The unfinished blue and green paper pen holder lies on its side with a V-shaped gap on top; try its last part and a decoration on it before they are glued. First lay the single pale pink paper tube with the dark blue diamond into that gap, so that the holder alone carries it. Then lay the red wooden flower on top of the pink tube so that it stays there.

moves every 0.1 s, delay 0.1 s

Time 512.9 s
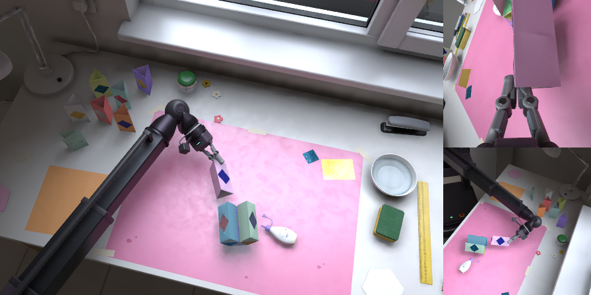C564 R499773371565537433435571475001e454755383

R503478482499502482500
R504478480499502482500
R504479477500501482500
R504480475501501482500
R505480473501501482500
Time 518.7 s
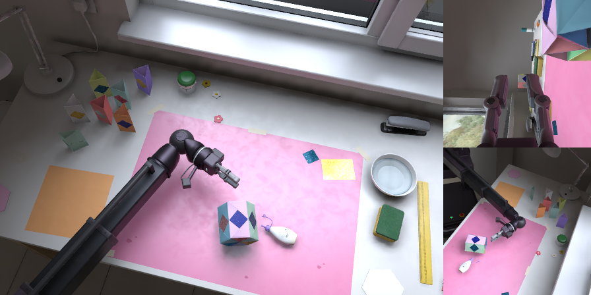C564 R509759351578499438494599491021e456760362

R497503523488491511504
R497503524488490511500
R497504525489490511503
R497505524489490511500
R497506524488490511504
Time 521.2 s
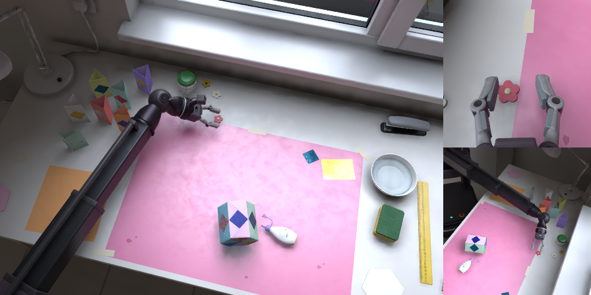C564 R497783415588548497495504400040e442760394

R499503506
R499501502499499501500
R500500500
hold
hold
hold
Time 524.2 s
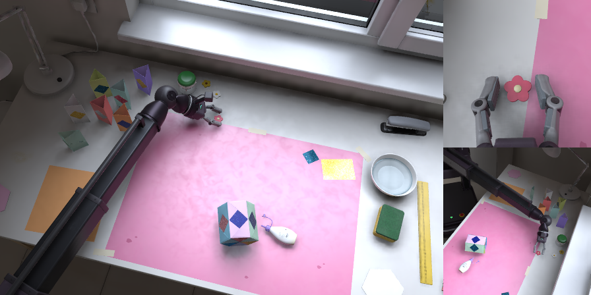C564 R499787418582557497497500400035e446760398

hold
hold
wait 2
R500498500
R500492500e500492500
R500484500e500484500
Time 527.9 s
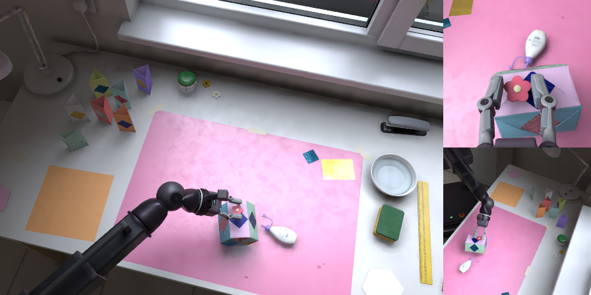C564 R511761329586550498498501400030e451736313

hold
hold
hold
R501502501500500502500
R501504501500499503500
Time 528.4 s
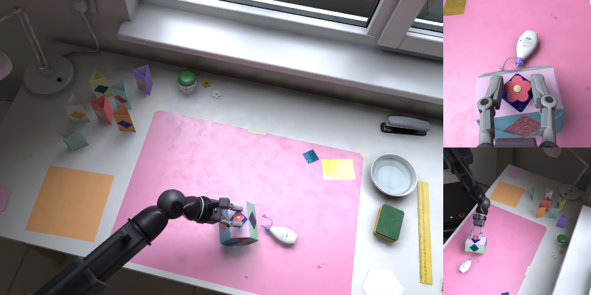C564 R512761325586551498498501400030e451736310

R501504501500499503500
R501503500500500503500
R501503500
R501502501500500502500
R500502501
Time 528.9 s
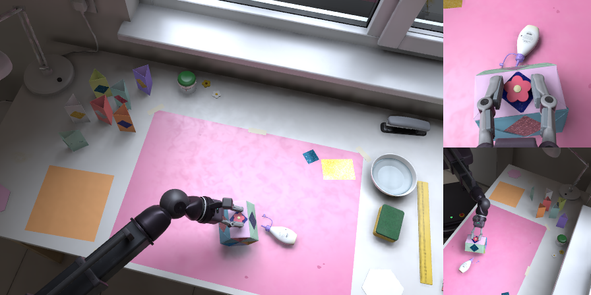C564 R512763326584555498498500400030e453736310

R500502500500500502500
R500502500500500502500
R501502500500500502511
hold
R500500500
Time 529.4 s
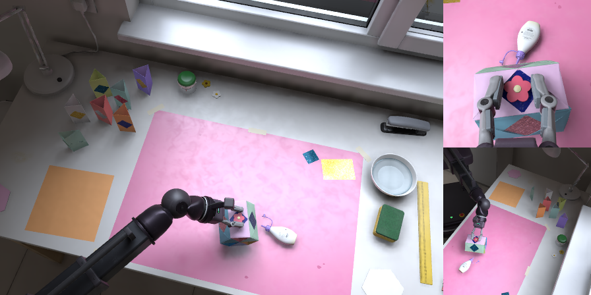C564 R513764326582557499498500400030e454736310

hold
hold
hold
R500498500
R500491500e500492500
R500483500e500483500
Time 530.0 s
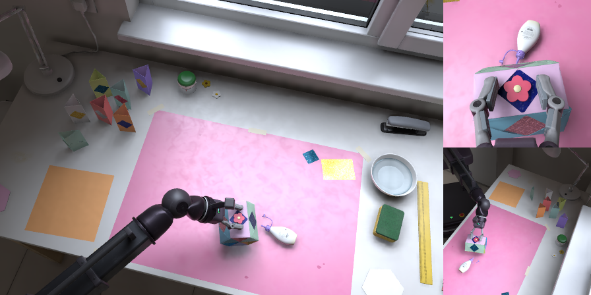C564 R513764326582557498498500400041e454736310

R500476500e499479500
R500472500e498477500
R500471500e498478500
R500473500e499478500
R500475500e500478500
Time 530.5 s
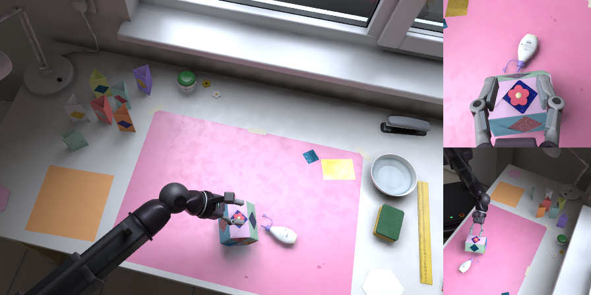C564 R512752326583556498498500400041e453725310

R500479500e501478500
R500487500e502485500
hold
hold
hold
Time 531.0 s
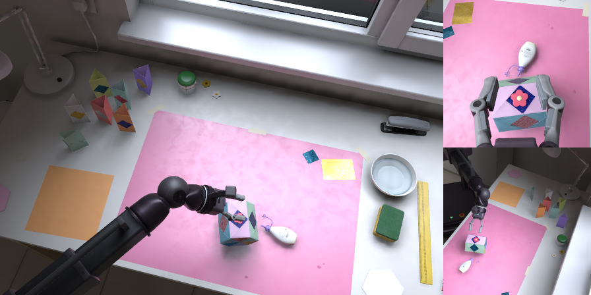C564 R512744326582558499498500400041e454716310

hold
hold
hold
hold
hold
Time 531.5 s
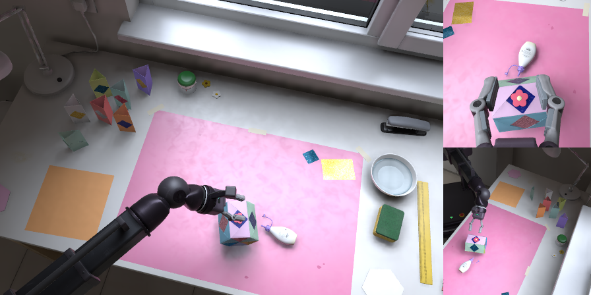C564 R512744326582557498498500400041e454716310

hold
hold
hold
hold
hold
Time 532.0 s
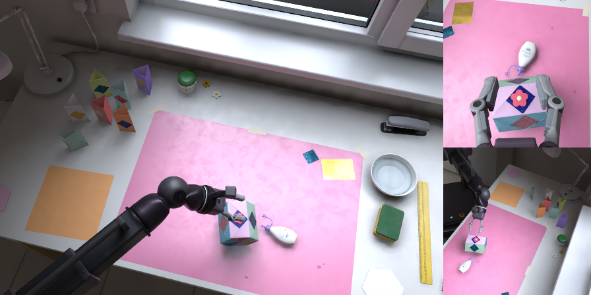C564 R512744326582557498498500400041e454716310

done
